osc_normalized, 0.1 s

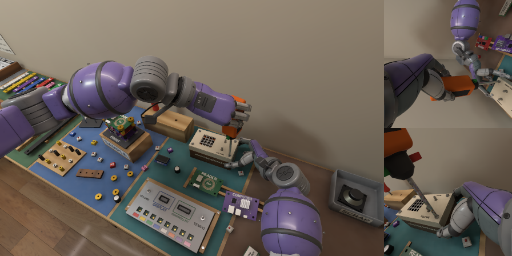R 593 -84 38, -8 80 -59, 99 11 0, 74, tips 15 5 124, 23 94 126, 6 93 126, -11 43 55. L 557 -81 247, 70 -18 -69, 21 98 -4, 36, tips 11 -25 127, 22 -75 128, 2 -76 131, -17 -76 126. Base. Camera 182 -197 630, 58 36 -74, 45 -89 -7

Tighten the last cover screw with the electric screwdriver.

[0.000, 0.000, 0.000, 0.000, 0.000, 0.000, -0.23, 0.000, 0.000, 0.000, 0.000, 0.000, 0.000, 0.000, 0.000, 0.000, 0.000, 0.000, 0.000, 0.000, 0.000, 0.000, 0.000, 0.000, 0.000, 0.57, 0.000, 0.000, 0.000, 0.000, 0.000, 0.000, 0.000, 0.000, 0.000, 0.000, 0.000, 0.000, 0.000, 0.000, 0.000]
